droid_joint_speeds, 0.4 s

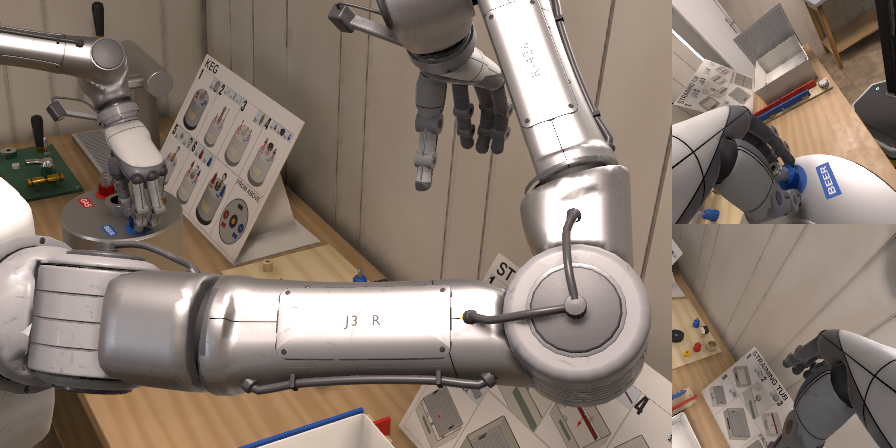R joints 62 86 -16 112 -93 99 -139, 499 -332 539, 0 0 -100, 100 0 0, 104, tips 9 -10 133, 25 112 135, 7 113 135, -11 113 131. L joints 76 67 -79 95 128 -64 -73, 605 262 224, 0 2 -100, 24 97 1, 27, tips 15 -30 134, 25 -72 135, 6 -72 136, -11 -46 60. Torso joints 768. Base. Camera -367 -786 980, 73 50 -48, 58 -82 3

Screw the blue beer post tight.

[0.00, -0.01, 0.00, 0.00, -0.01, 0.00, 0.00, 0.00, 0.000, 0.000, 0.000, 0.000, 0.000, 0.000, 0.000, 0.000, 0.000, 0.000, 0.000, 0.000, 0.38, 0.34, -0.82, 0.75, -1.09, 1.35, 2.25, 0.72, 0.000, 0.000, 0.000, 0.000, 0.000, 0.000, 0.002, -0.002, -0.002, 0.000, 0.002, 0.016, 0.000, 0.000, 0.000, 0.000]
